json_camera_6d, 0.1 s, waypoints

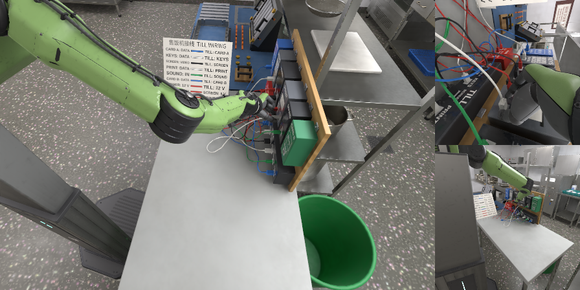R 214 -112 846, 77 43 48, 2 -76 65, 15, tips 16 26 124, 15 67 125, 7 43 70, -10 41 63. Base. Camera 1628, 2 -61 -79
{"arm": {"position": [0.214, -0.112, 0.846], "rotation": [-0.642, 0.483, 0.595, 0.024, -0.763, 0.646], "gripper": 0.015, "thumb": [0.016, 0.026, 0.124], "index": [0.015, 0.067, 0.125], "middle": [0.007, 0.043, 0.070], "ring": [-0.010, 0.041, 0.063]}, "base": [0.000, 0.000, 0.000]}

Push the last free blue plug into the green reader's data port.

{"arm": {"position": [0.206, -0.119, 0.837], "rotation": [-0.638, 0.484, 0.599, 0.028, -0.763, 0.646], "gripper": 0.014, "thumb": [0.016, 0.026, 0.124], "index": [0.015, 0.066, 0.125], "middle": [0.007, 0.044, 0.072], "ring": [-0.010, 0.041, 0.066]}, "base": [0.000, 0.000, 0.000]}
